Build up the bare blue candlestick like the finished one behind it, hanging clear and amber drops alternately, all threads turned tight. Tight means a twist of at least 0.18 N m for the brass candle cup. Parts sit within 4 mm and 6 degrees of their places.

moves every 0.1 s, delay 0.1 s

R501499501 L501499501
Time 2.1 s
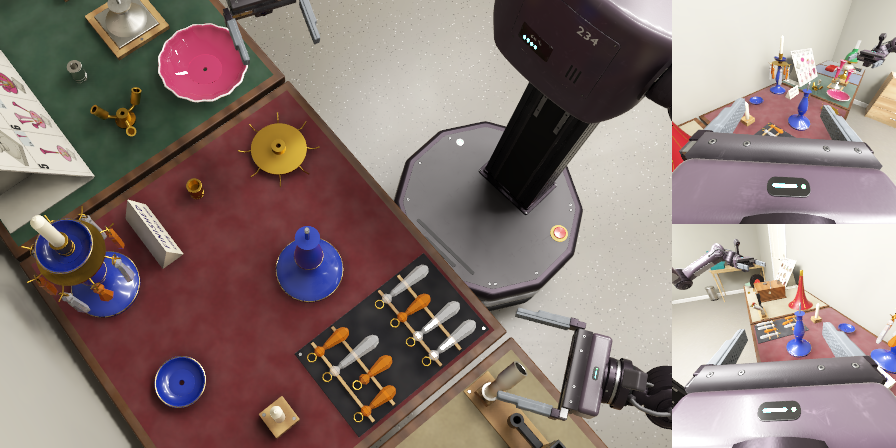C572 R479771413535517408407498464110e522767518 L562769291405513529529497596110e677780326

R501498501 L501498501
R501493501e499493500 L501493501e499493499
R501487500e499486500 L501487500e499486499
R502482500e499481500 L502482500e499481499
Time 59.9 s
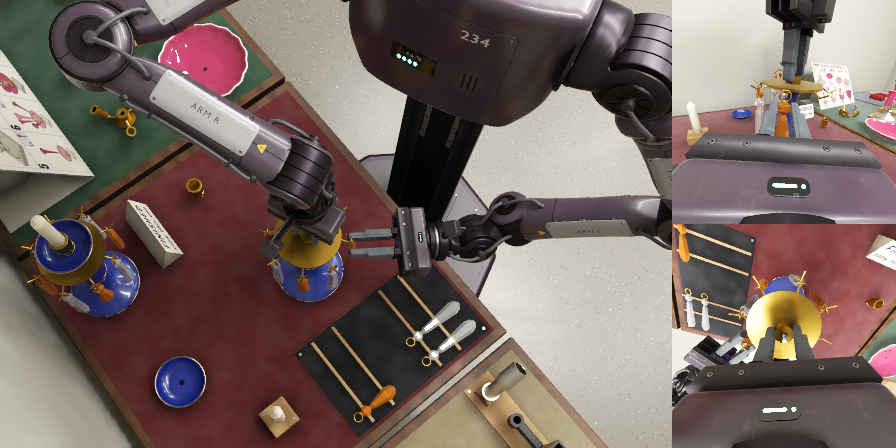C572 R490798343499600500412499548025e429700370 L507806341401488490490500599018e630758340

hold
hold
hold
hold
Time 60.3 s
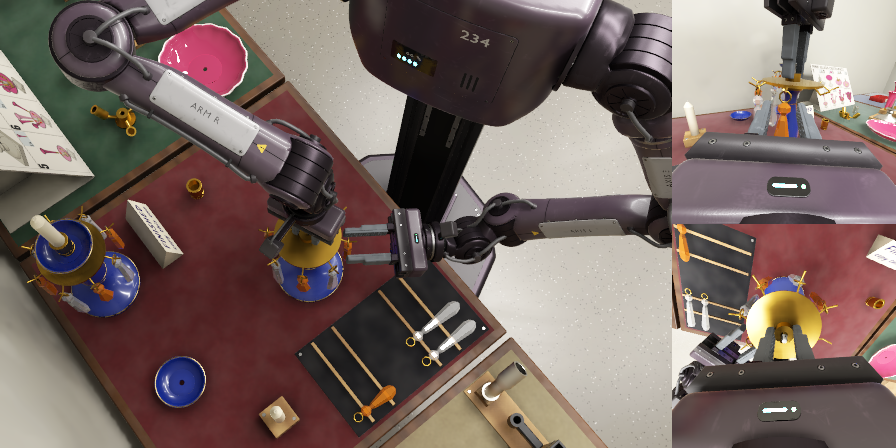C572 R490798343499600500412499548025e429700370 L506807341401486490490500599037e628760342

hold
hold
L513503501502498495500
L524506500504496490500
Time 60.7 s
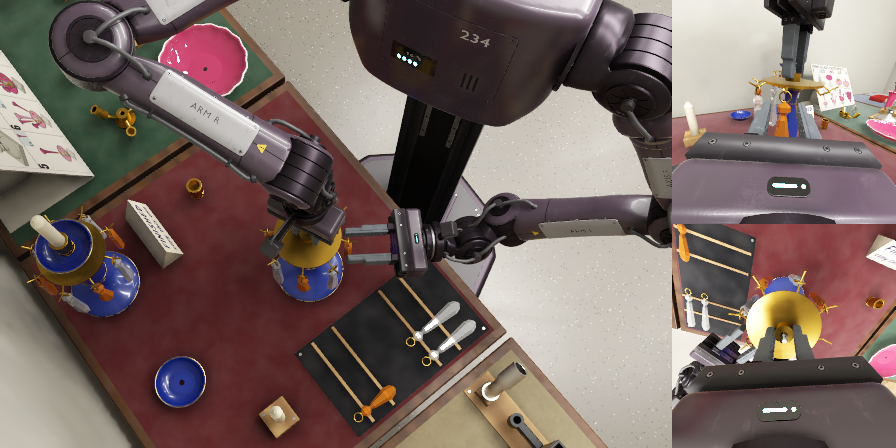C572 R490798343499600500412499548025e429700370 L506807341401486490490500599037e628760341

L527508497506495487500
R501499502500501500500 L525510493506494485500
R501499502500505500500 L520511489506494484500
R501499502500510500500 L515512486506494484500
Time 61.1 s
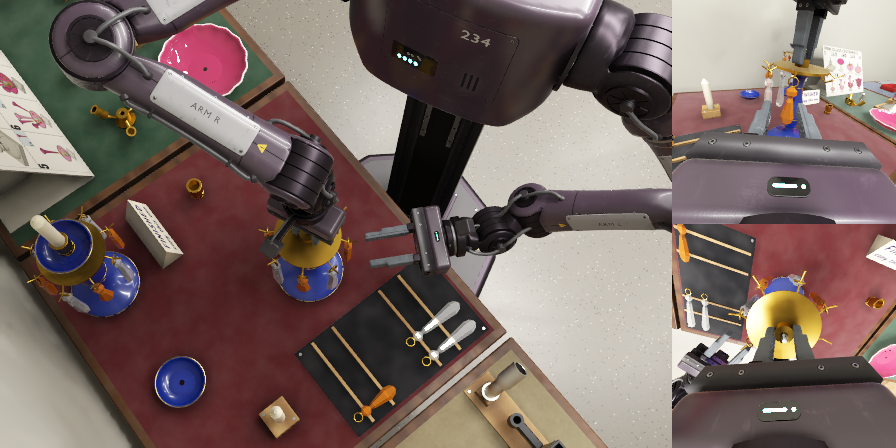C572 R490798343499600500413499548025e429700370 L516811340402506482482495598037e638752341

R501499501500513499500 L512512485507494484500
R501499501500513499500 L512512484507494484500
R501499502500513500500 L512511484506494484500
R501499502500513500500 L512511484506494484500
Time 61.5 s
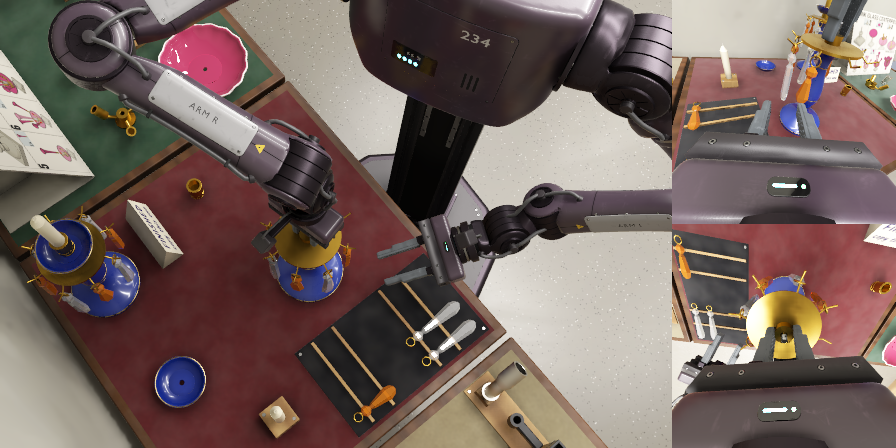C572 R490798343500600500422500563025e428701371 L522816333409532476471491595037e643746338

R501499501500513500500 L512512484506494484500
R501499502500513500500 L512511484506494484500
R501499502499513500500 L513511484507494484500
R501499502500513500500e499499500 L513511484507494484500
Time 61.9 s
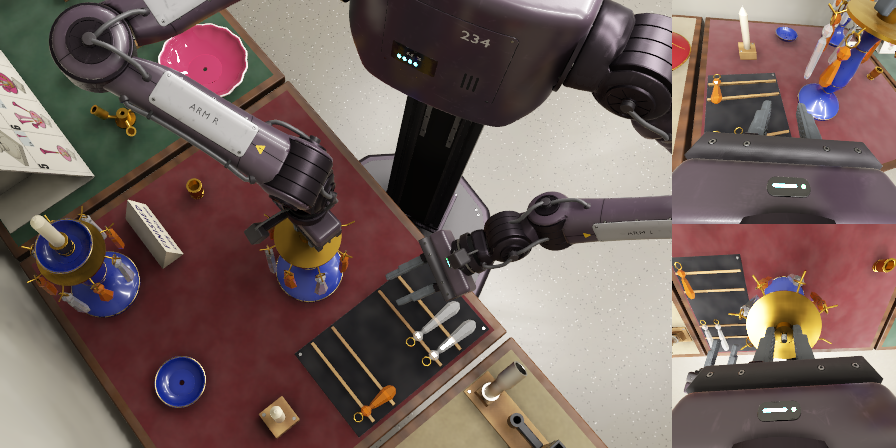C572 R490798343499600500436499577025e428702371 L528822325422556472460490591037e645742335

R501499502500513499500e502491498 L513511485506494484500
R501499502500513500500e502490496 L513511486506494484500
R501499502500512500500 L513511485506494484500
R501499502500512500500 L513511486507495484500
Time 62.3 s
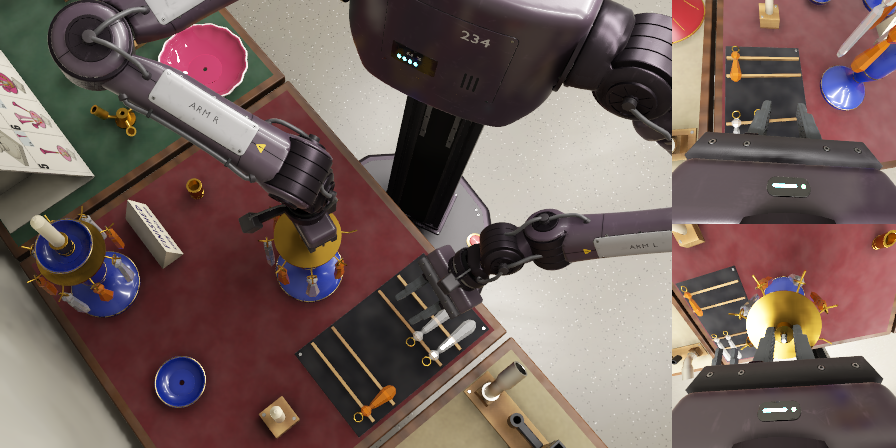C572 R490798344499600500453500588025e429699370 L533827318441575472450492586037e644740331

R501499502500513499500 L512513487507494484500
R501499502500512499500e500499501 L511515489506494485500
R501499502500507500500 L509517494505495486500
L506518499504496489500
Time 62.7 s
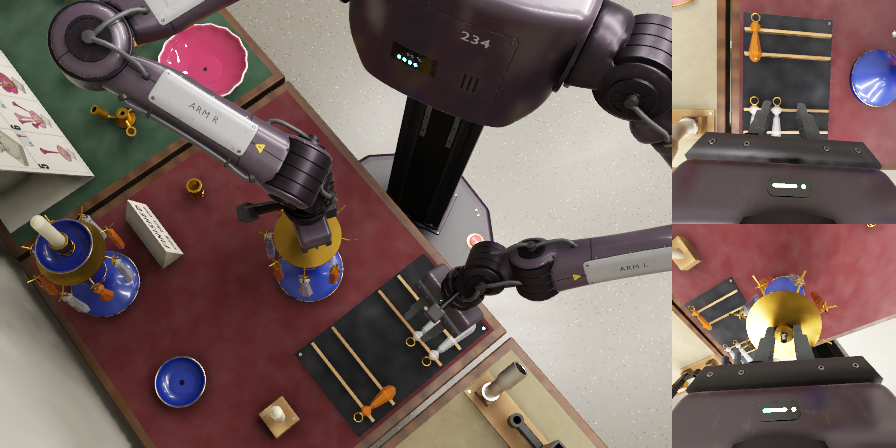C572 R490798344500600500470500595025e428700371 L538833311462589476441497581037e639742327

L503511501503498494500
hold
hold
hold
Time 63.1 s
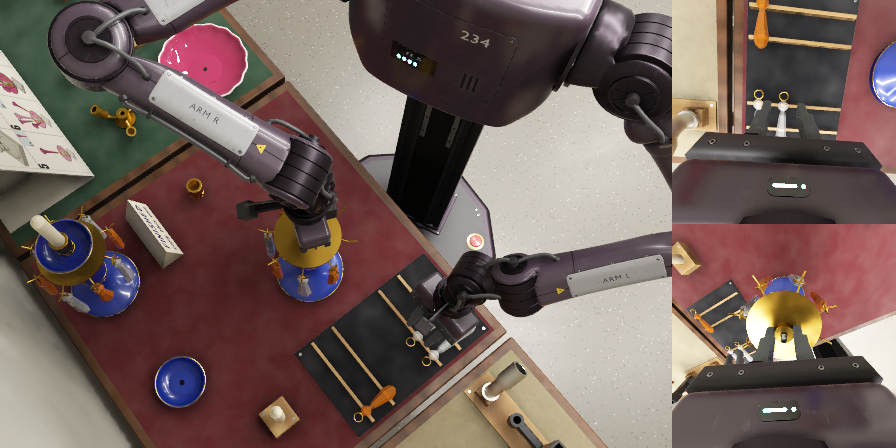C572 R490798344499600500472500596025e429699370 L540838311473594479438500578037e635746327

hold
hold
hold
hold
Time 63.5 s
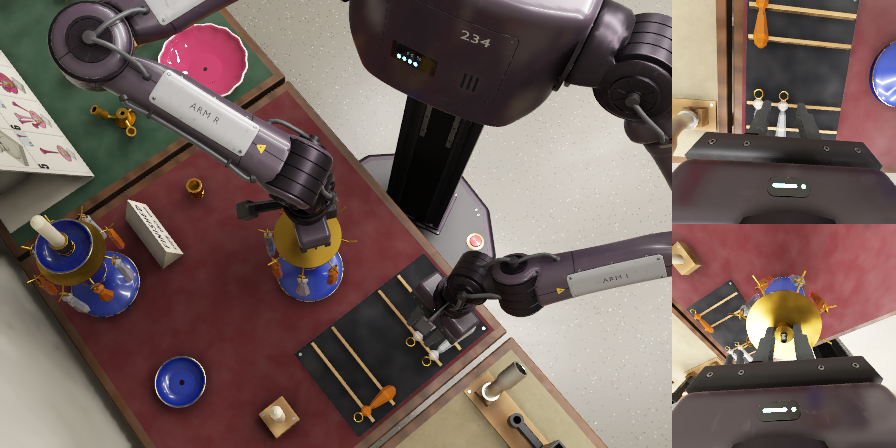C572 R490798344499600500472500596025e429699370 L540838311473594479438499578037e635746327

L500514501
L501527501
L500526502
L501519501
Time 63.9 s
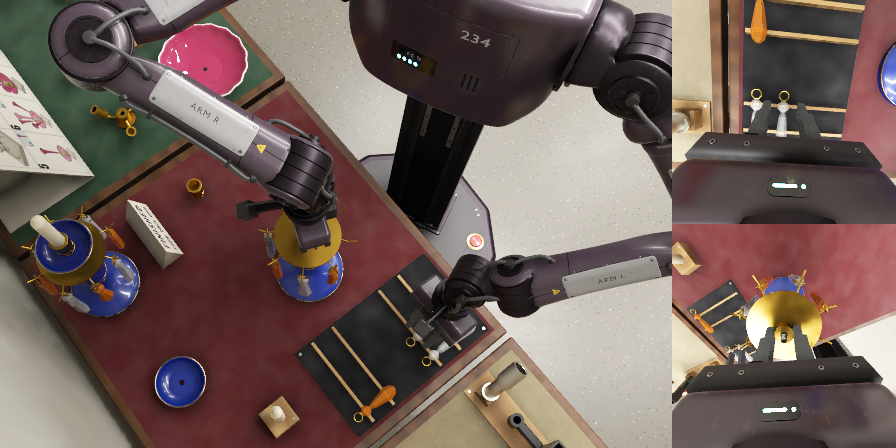C572 R490798344499600500472500596025e429699370 L540844311473594479438499578037e633748327

L500510501
hold
hold
L501499501499500500464
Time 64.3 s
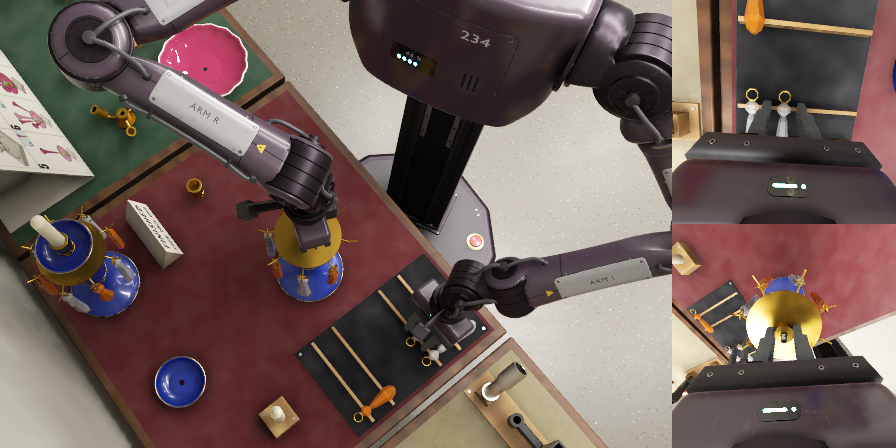C572 R490798344499600500472500596025e429699370 L540849311473594479438499578037e631750328

hold
hold
hold
hold
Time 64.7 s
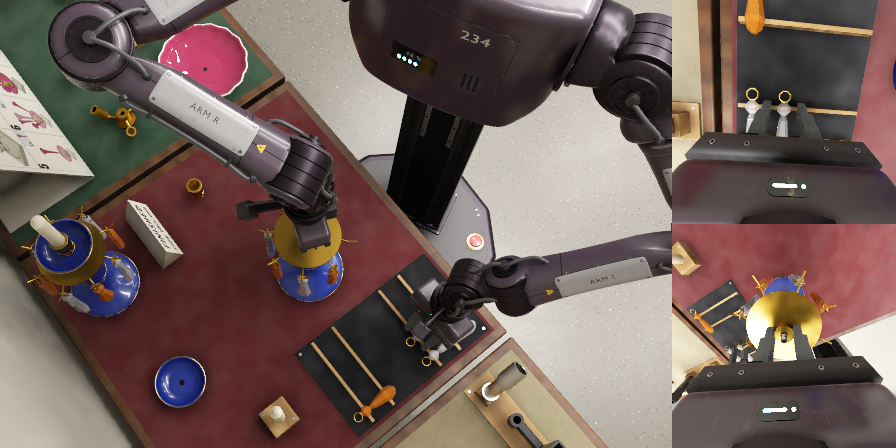C572 R490798344499600500472500596025e429699370 L540849311473594478438500578037e631750328

hold
hold
hold
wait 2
L499483502500500501500
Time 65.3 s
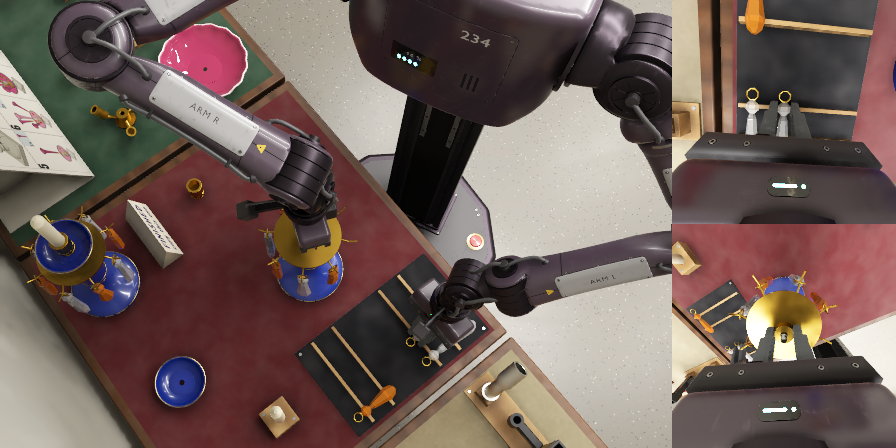C572 R490798344499600500472500596025e429699370 L540849311473594478438500578018e631750328

L498466504499501503500
L495463508496503508500
L492469512495505513500
L491475514494506516500
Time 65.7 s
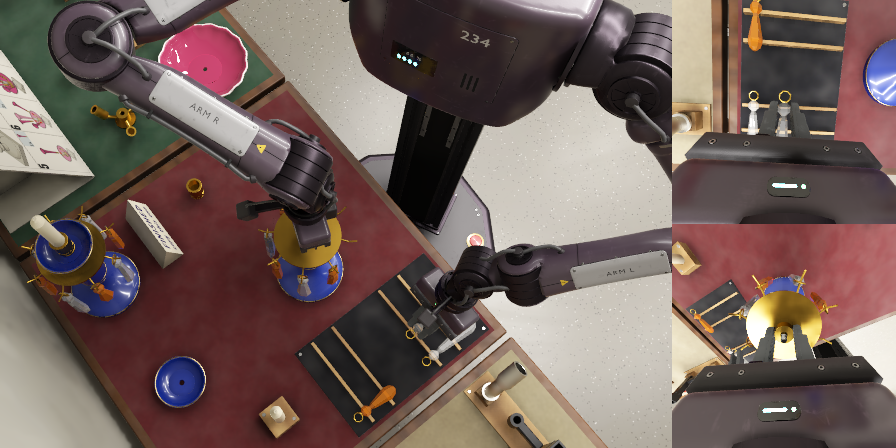C572 R490798344499600500472500596025e429699370 L538837313464590476440498580018e636745327

L490480514493506517500
L490483514493505517500
L490484514493505517500
L491484514493506516500
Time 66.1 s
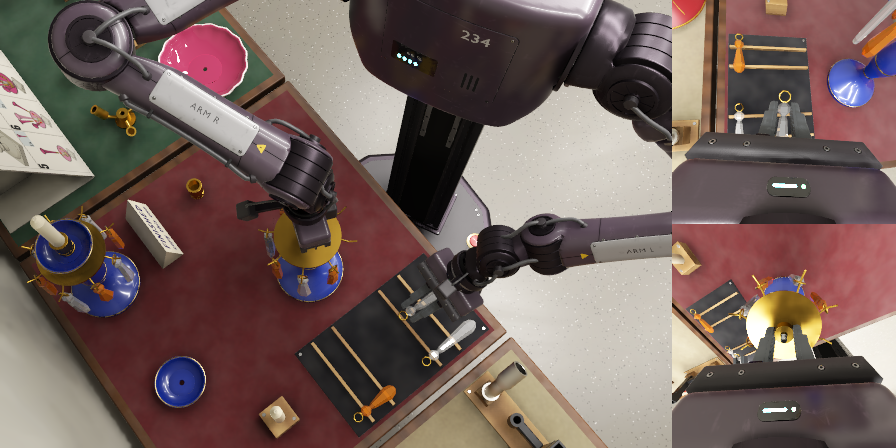C572 R490798344499600500472500596025e428699370 L534828319441576472449492585018e643740330

L492484514493506516500
L492484514493505516500
L492484515493505516500
L492484516493506516500
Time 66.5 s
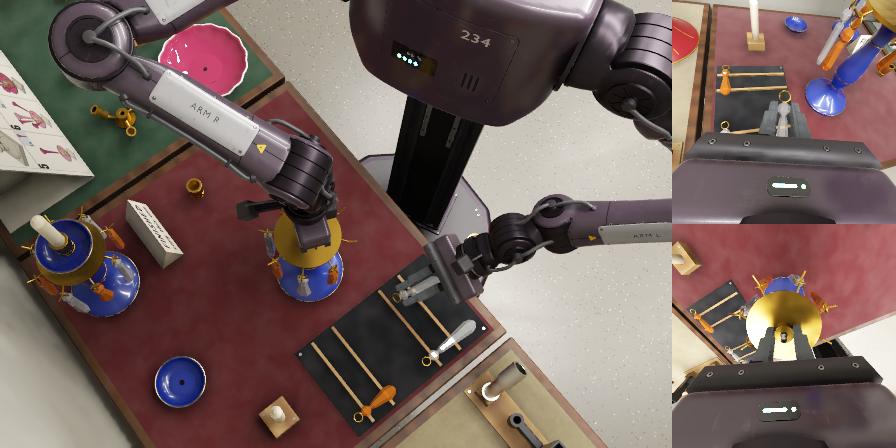C572 R490798344499600500472500596025e429699370 L530821324422556471459490590018e645740333

L492484515494506516500
L492484515494506517500
L492484516493506517500
L493483516493505516500
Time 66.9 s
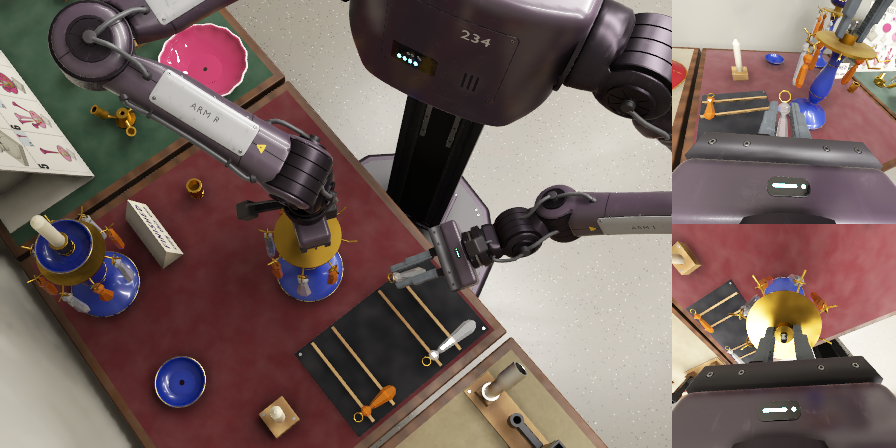C572 R490798344499600500472500596025e429699370 L526814331409532474470490595018e645742336

L493483516494505516500
L493484516494506516500
L492484515493506516500
L489485514493506516500
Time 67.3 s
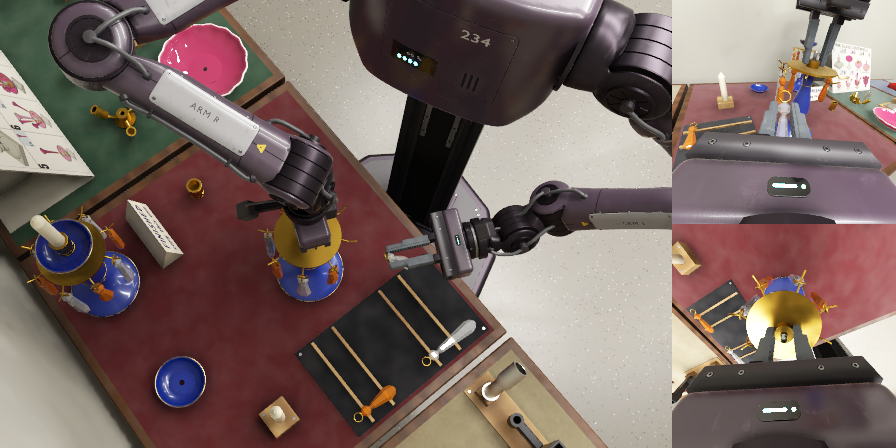C572 R490798344499600500472500596025e429699370 L523807337402506480480494598018e643746338

L485486512494506516500
L480490507495505514500
L478494502495504511500
L485497501497502506500
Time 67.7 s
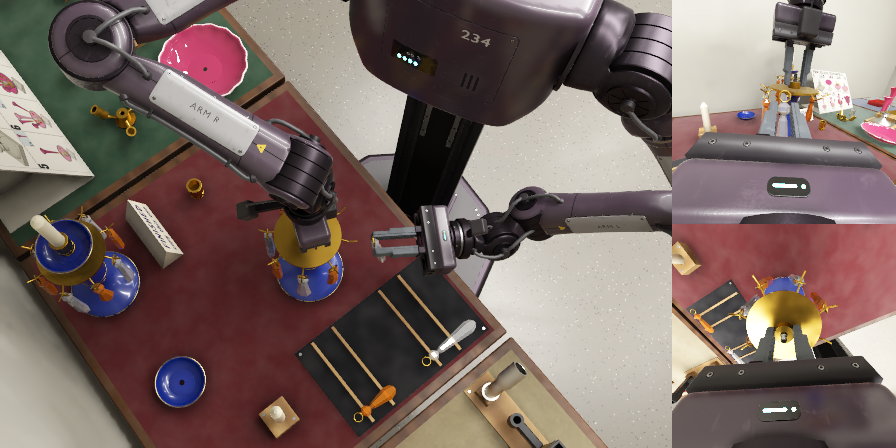C572 R490798344499600500472500596025e429699370 L516802341402483489489499599018e636753341

hold
hold
hold
L501499501
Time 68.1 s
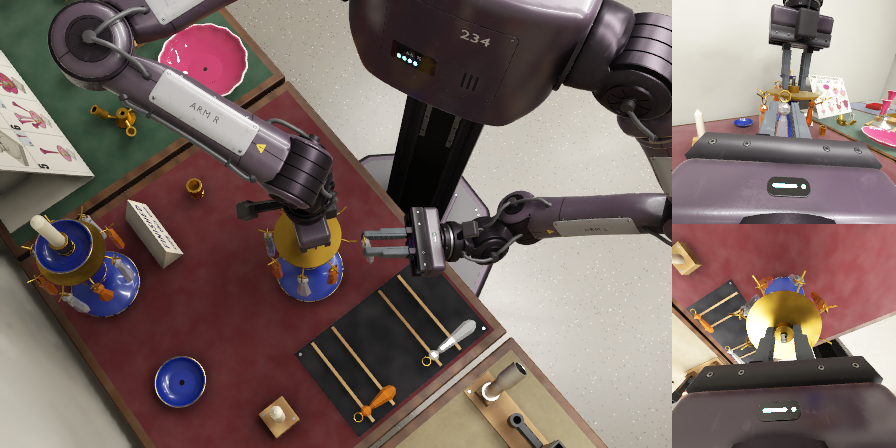C572 R490798344499600500471500596025e429699370 L513802341403480490490500599018e632756341

L499500501
L494502502500500502500
L489504502499500505500
L487506503499500506500
L488507503499500505500
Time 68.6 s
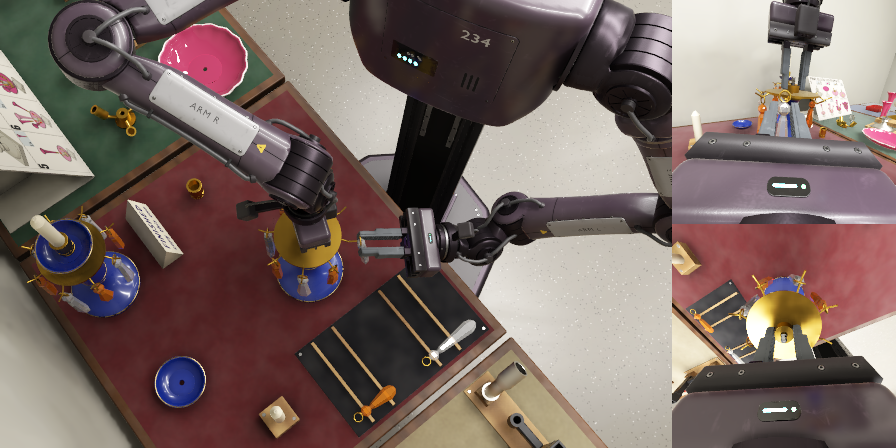C572 R490798344499600500472500596025e428699370 L510803341403476490490500599018e629759342

L491507502500500504500
L494507502500500503519
L497504502
hold
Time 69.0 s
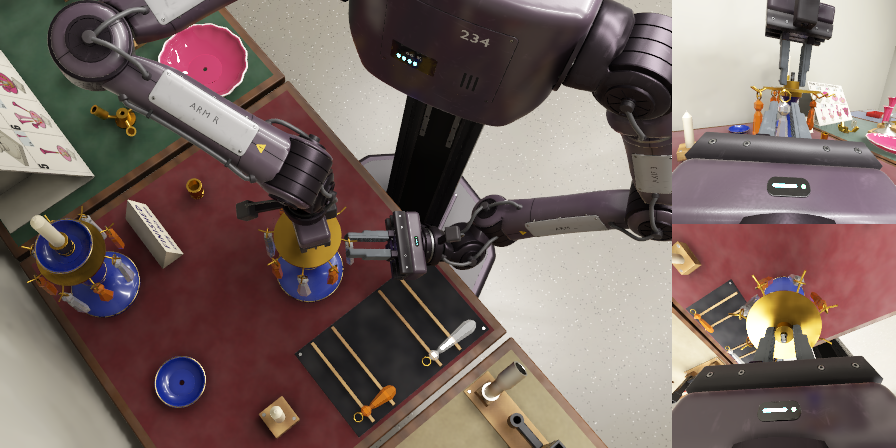C572 R490798344499600500471500596025e429699370 L506806342405470490490500599018e622764347

hold
hold
hold
hold
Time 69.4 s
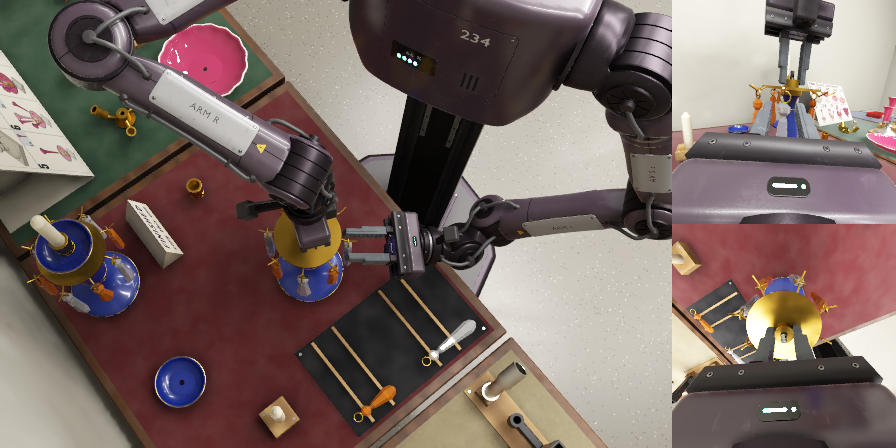C572 R490798344499600500471500596025e429699370 L506807342405469490490500599037e621764347

L501499501500500501500
hold
hold
hold
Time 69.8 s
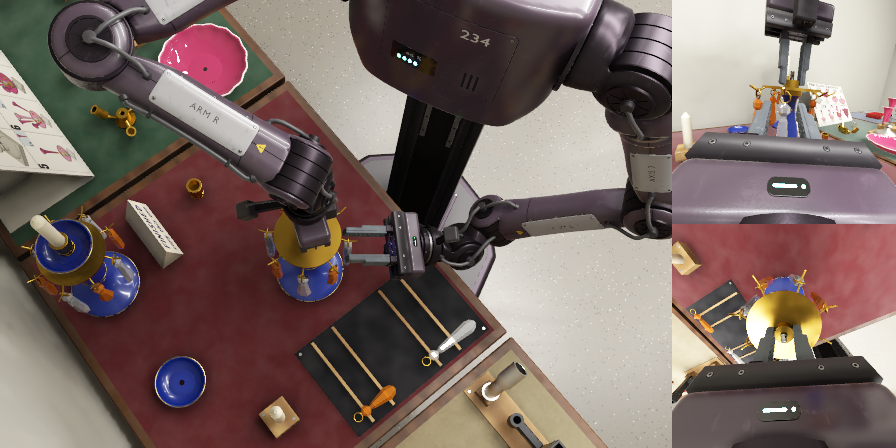C572 R490798344499600500471500596025e429699370 L506807342405469490490500599037e621765347

hold
L514506500502498495500
L527512498504496489500
L526513491505496486500
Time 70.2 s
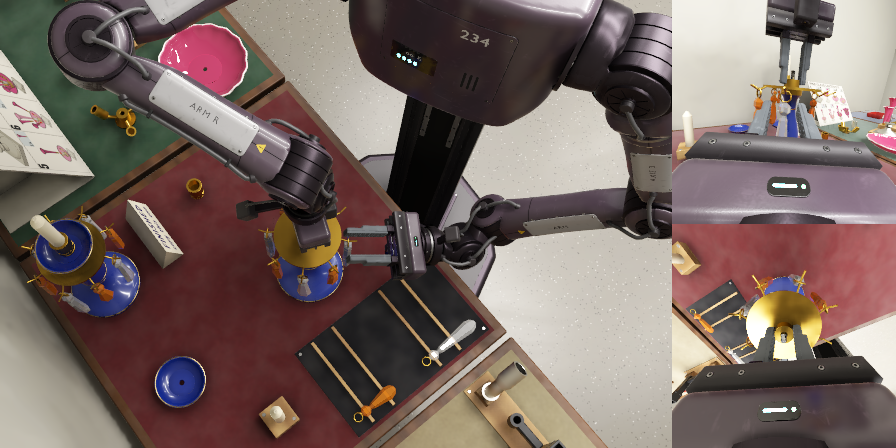C572 R490798344500600500471500596025e429699370 L508808341405472489489499599037e623764347

R501499501500501500500 L516513483506495485500
R501499501500506500500 L506511475507495484500
R501499501500511499500 L500510472507495484500
R501499501500513499500 L499510471507495484500
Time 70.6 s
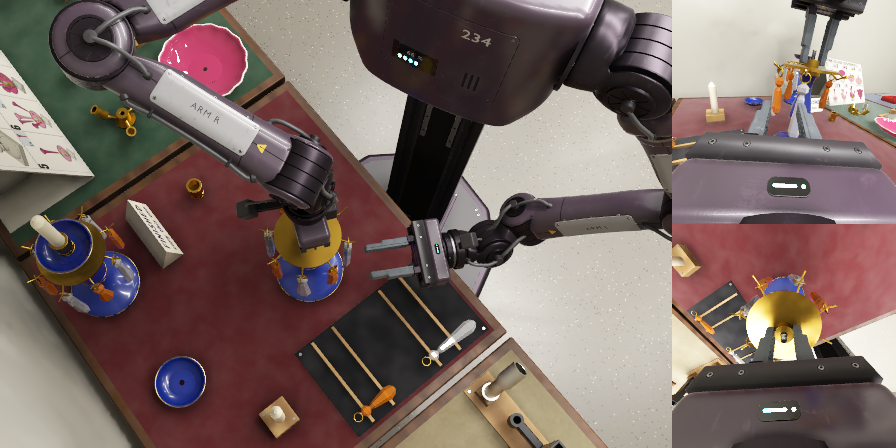C572 R490798344499600500475500597025e429700370 L515814334402496480481493598037e633756343

R501499502500513500500 L499509471507495483500
R501499502500513500500 L499509471506494483500
R501499501500513500500 L499509471506494484500
R501499501499513500500 L500509472507495484500
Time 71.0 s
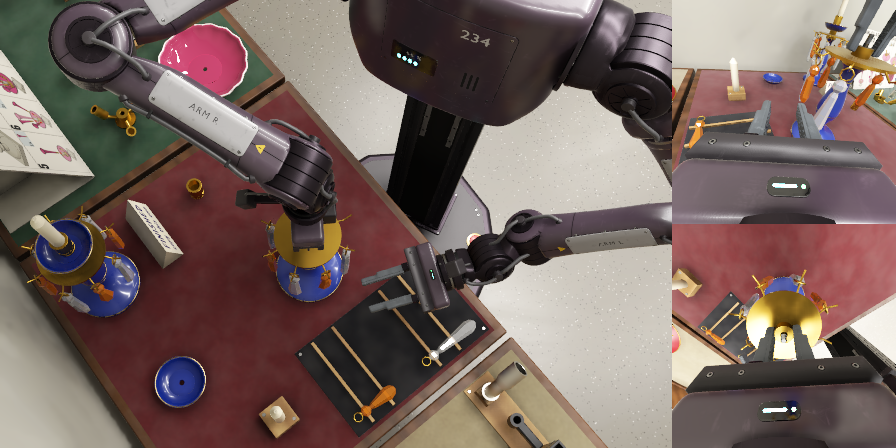C572 R490798344499600500495500600025e428701371 L515818321406522473470489595037e636751336

R501499501499513500500 L500509472507495483500
R501499501500513500500e500495498 L501509471506495483500
R501499501500513499500e502489497 L501509471507495484500
R501499501500513500500 L500509472507494484500
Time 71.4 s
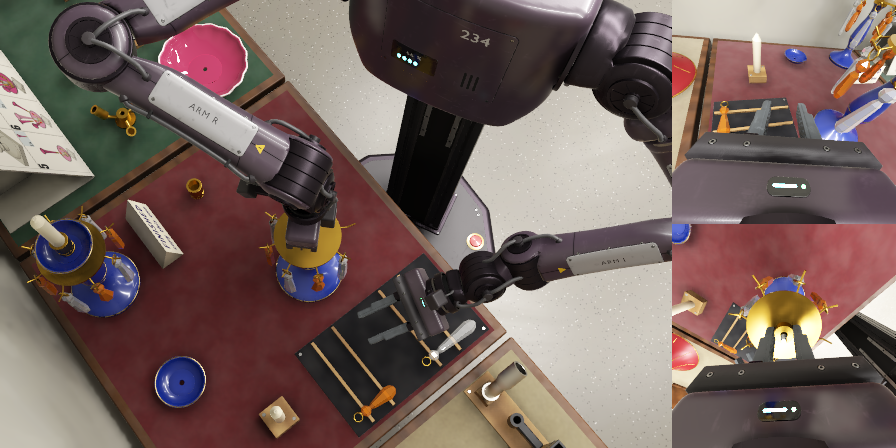C572 R490798344499600500514500599025e428701371 L514822308417548470460489591037e636748330

R501499502500513500500 L501508472507494483500
R501499501499513500500 L501508472507495483500
R501499501499513500500 L501508472507495483500
R501499501500512500500 L502508473507495483500
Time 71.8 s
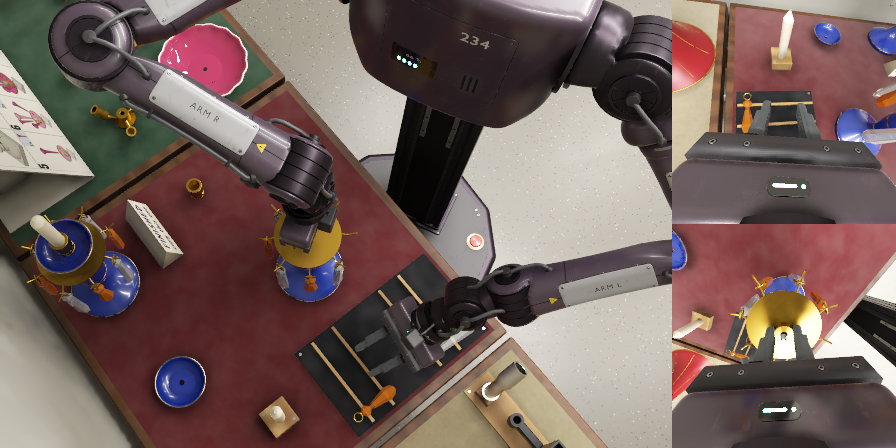C572 R490798344499600500534500594025e428700370 L515827295435570470450490586037e631748323

R501499501500512500500 L503508473506495483500
L503510474506495483500
R501499501499502500500 L502512477507495484500
L502517485506496486500
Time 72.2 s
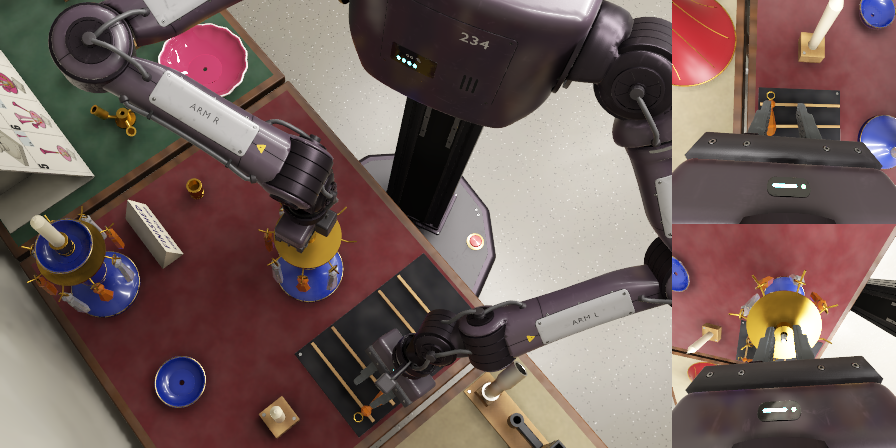C572 R490798344499600500548500588025e428701371 L515831282457586473441496581037e619750316

L503520494505497488500
R501499501500500500500 L503513499503498493500
hold
hold
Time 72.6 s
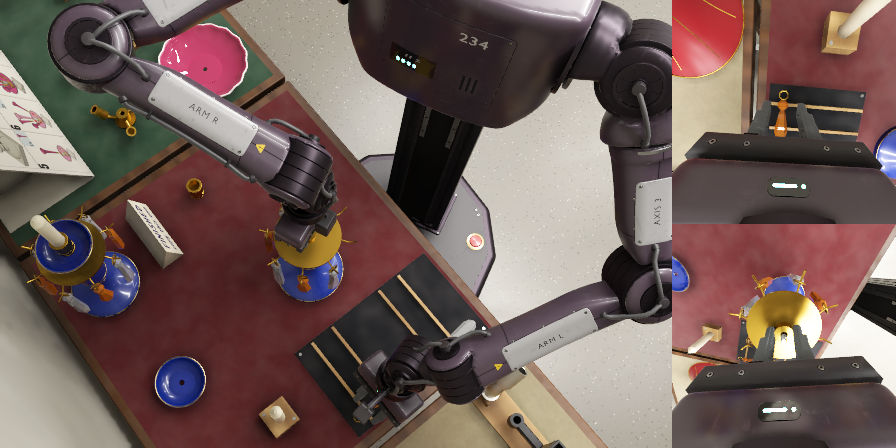C572 R490798344500600500549500587025e428701371 L516838277473594478437500578037e607752314

hold
hold
hold
L500513501
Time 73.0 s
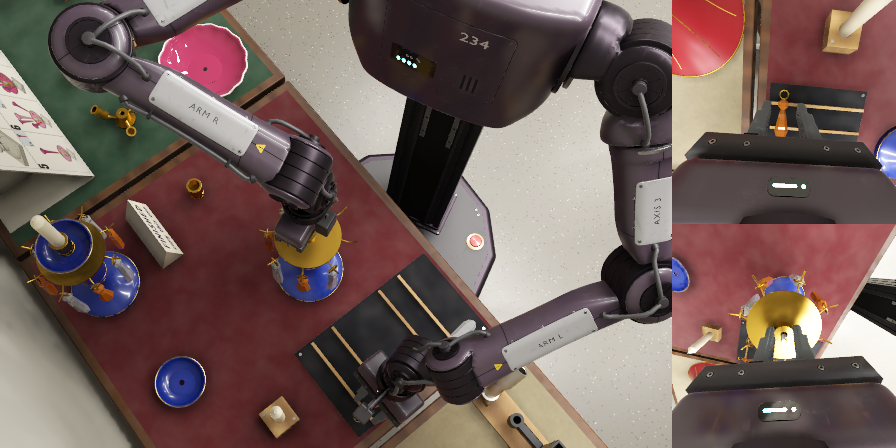C572 R490798344499600500549500587025e428701371 L516838277473594478437500578037e607752314

L500526500500501500500
L500526501
L500518501
L501510501
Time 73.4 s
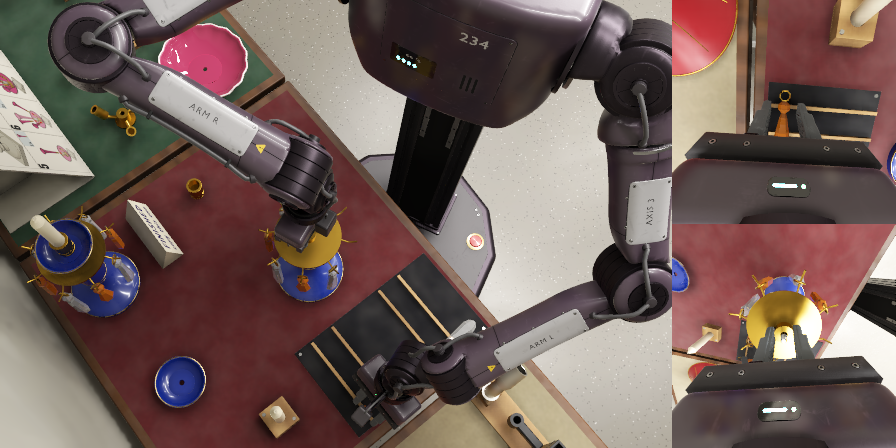C572 R490798344499600500549500587025e428701371 L516846277473594479438500578037e604754314

hold
hold
L500499501500500500464
hold
hold
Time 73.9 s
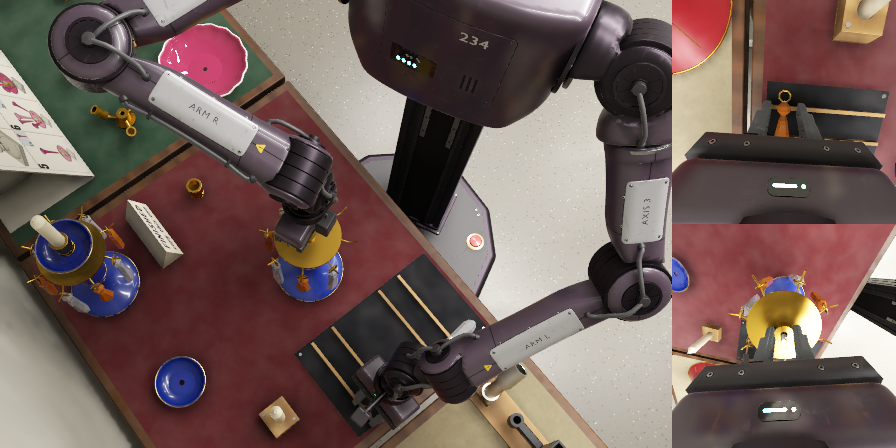C572 R490798344499600500549500587025e428701371 L516849277473594479438500578037e603754315

hold
hold
hold
hold
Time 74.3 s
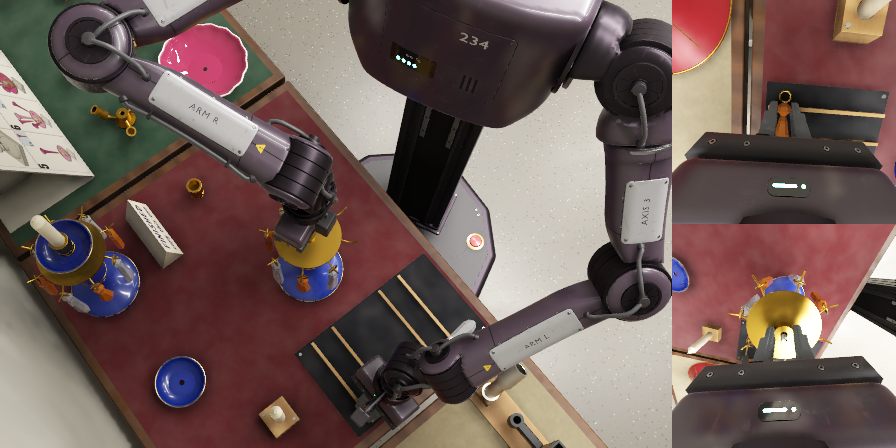C572 R490798344499600500549500587025e428701371 L516849277473594479438500578018e603754315

hold
L501482502499500501500
L501465505498501503500
L502462514497503508500
L502469523495505513500
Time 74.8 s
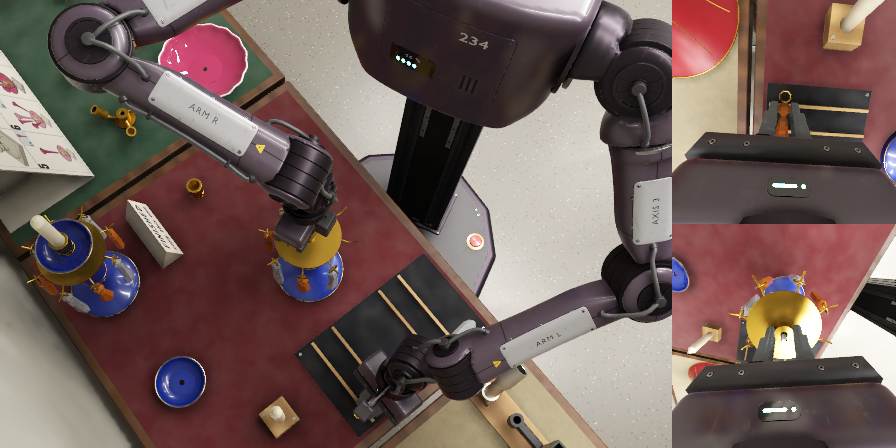C572 R490798344500600500549500587025e428701371 L516840279470592477438499579018e607752314

L501476528494506515500
L501482530494506516500
L501485529493506517500
L502485529493506517500
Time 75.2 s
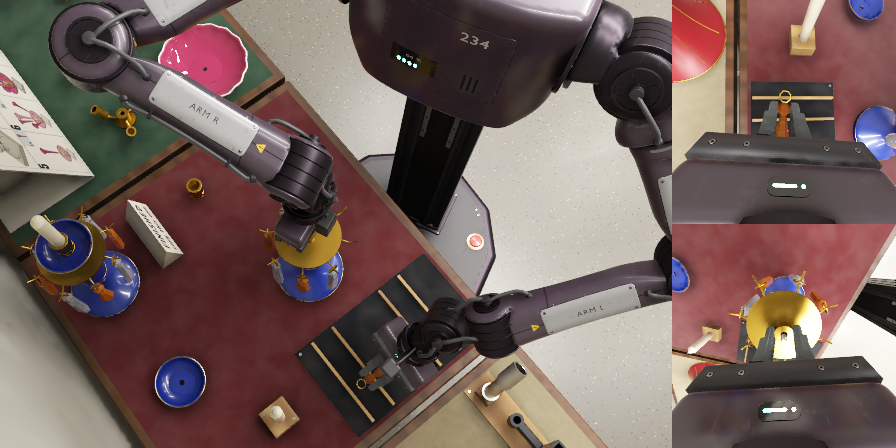C572 R490798344499600500549500587025e428701371 L516830290448581473446494584018e624748318

L502485529493506517500
L502485529493506517500
L502484529493505517500
L502484529493505517500
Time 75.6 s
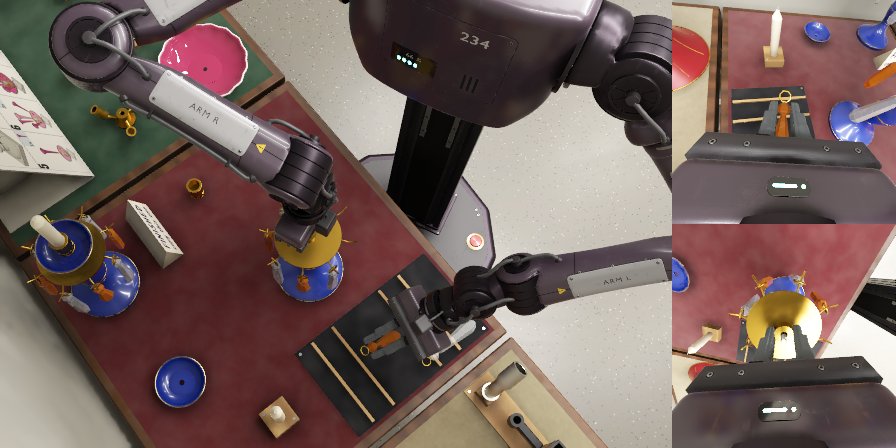C572 R490798344499600500549500587025e428701371 L517823303427562471456490589018e635745324

L503484529493506516500
L503484530493506516500
L503484530493506517500
L503484530494506517500
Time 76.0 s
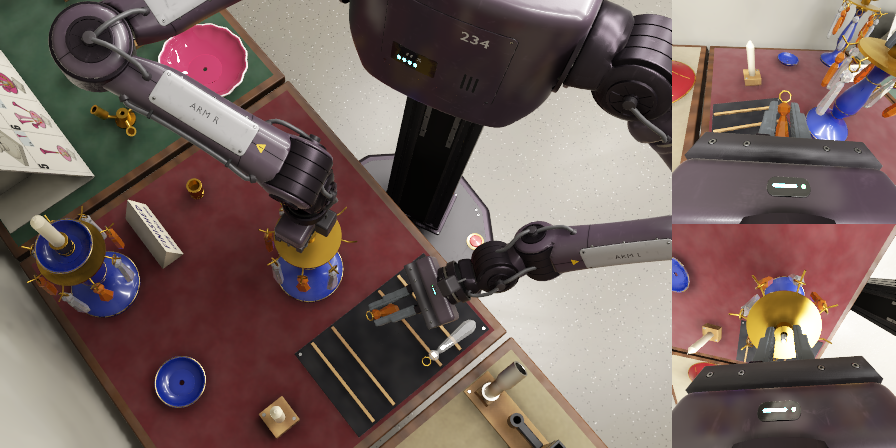C572 R490798344499600500549500587025e428701371 L518816316412539473467490594018e640745330

L503483530494506517500
L504484530493506516500
L504484530493505516500
L504484530494505516500
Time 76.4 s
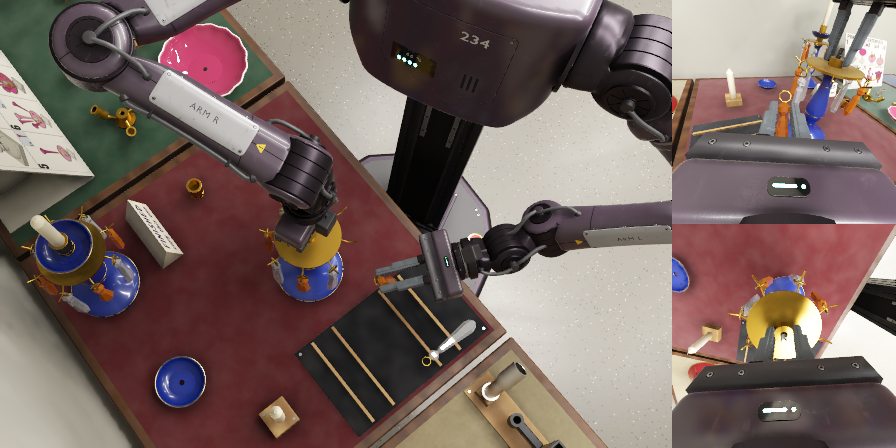C572 R490798344499600500549500587025e428701371 L520809328403513479478493597018e641747335

L501484529494506517500
L496485526493506516500
L485489517494505513500
L477493508496504510500
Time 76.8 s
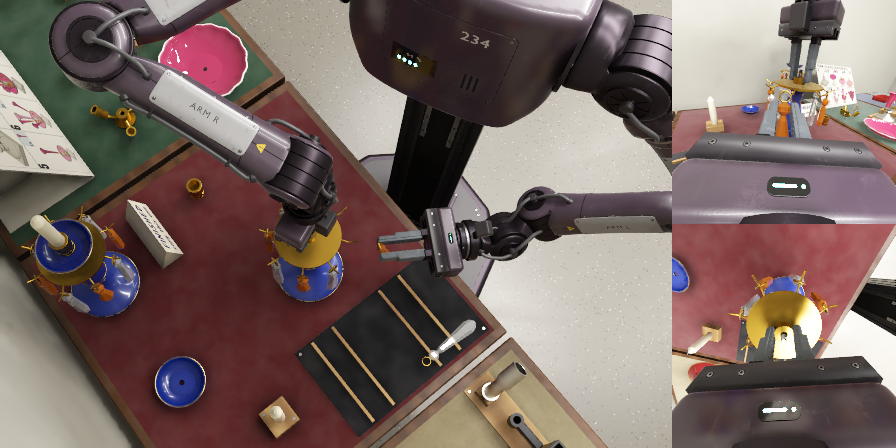C572 R490798344499600500549500587025e428701371 L519803340402488487487498599018e639752339

L483496502498502506500
L495499501
hold
hold
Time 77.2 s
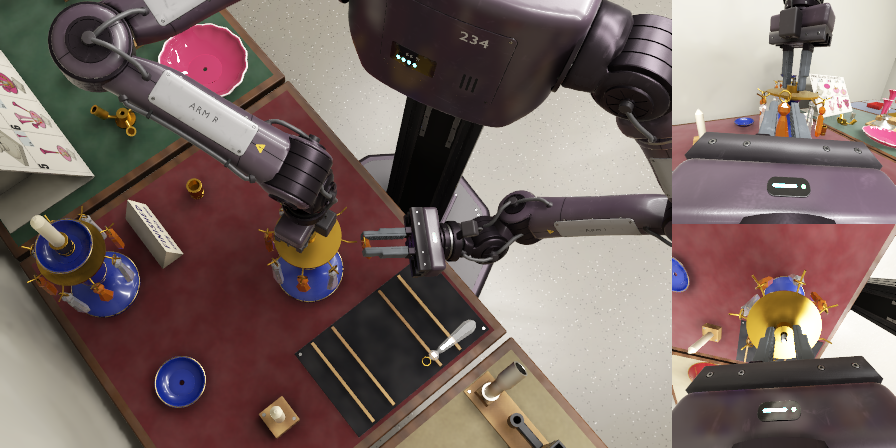C572 R490798344499600500549500587025e428701371 L513802341402480490489500599018e633757340

hold
L494502501500500502500
L488505502499500505500
L486506503499500506500
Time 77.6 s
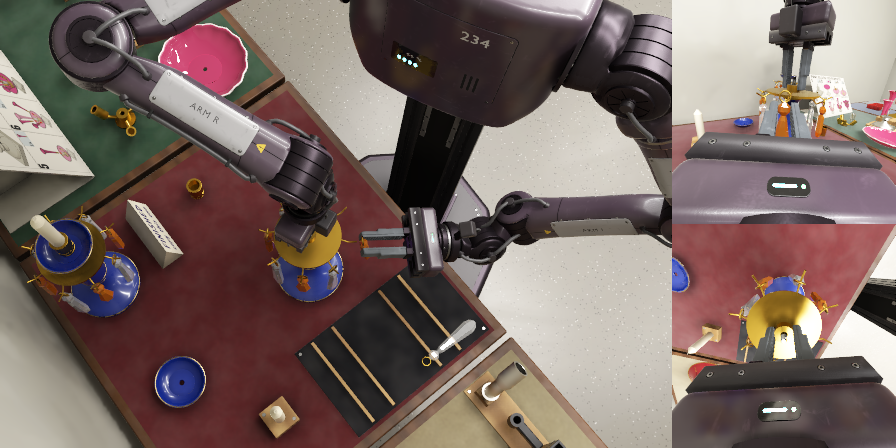C572 R490798344499600500549500587025e428701371 L511803341403478490489500599018e632758341

L488507502499500505500
L491507502500500504500
L494507502500500503519
hold
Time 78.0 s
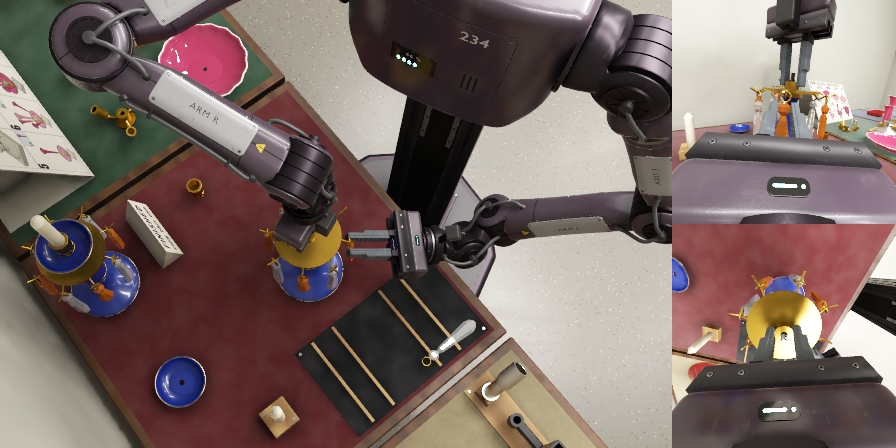C572 R490798344499600500549500587025e428701371 L506806341405471490490500599018e624764345

L500501501
hold
hold
hold
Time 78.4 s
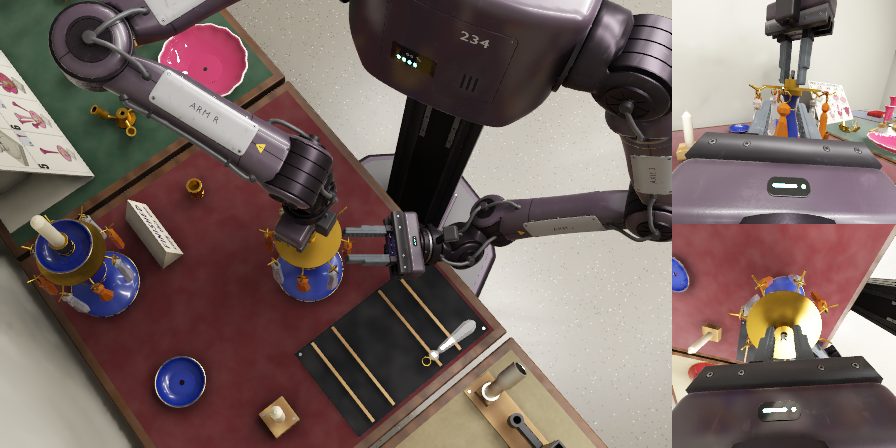C572 R490798344499600500549500587025e428701371 L505807342405470490489500599037e622765346

hold
hold
hold
L513505500502499495500
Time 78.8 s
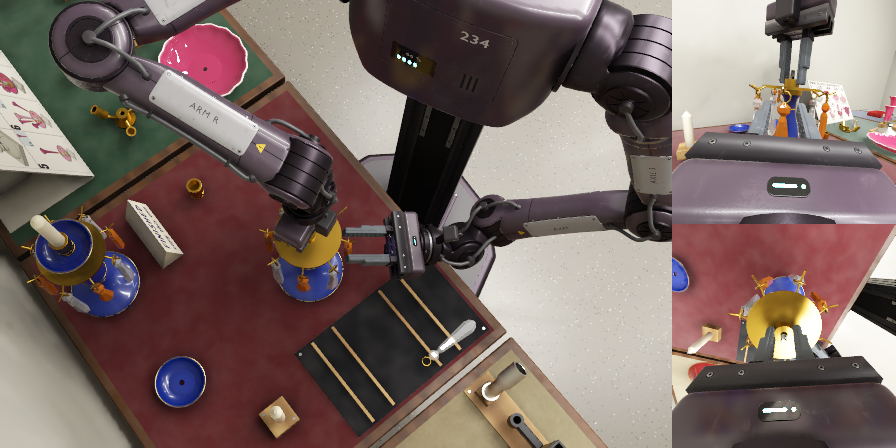C572 R490798344499600500549500587025e428701371 L505807342405470490489500599037e622765346

L525510500504497490500
L529512496505496487500
R501499501500501500500 L525512491506495485500
R501499501500506500500 L520512487507495484500
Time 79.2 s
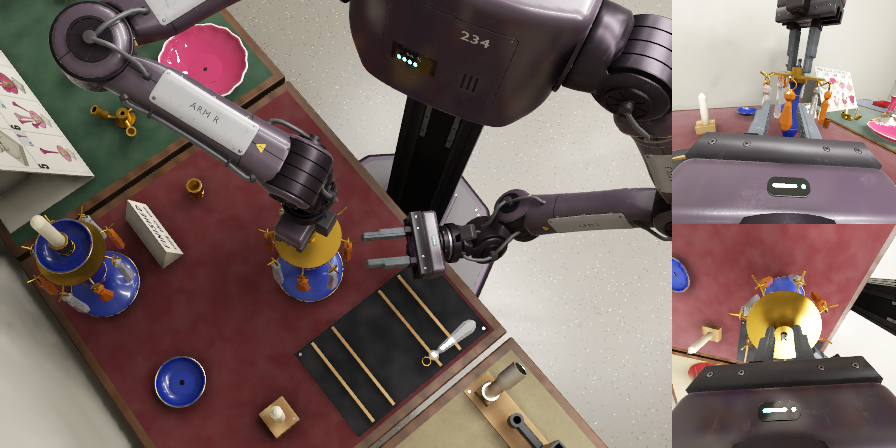C572 R490798344499600500549500587025e428701371 L515811340402487484484496599037e630760345

R501499501499510500500e499498500 L516511484507495484500
R501499501499512500500 L514510481506494484500
R501499501500513500500 L514510481506494483500
R501499501500513500500 L513510481506495483500
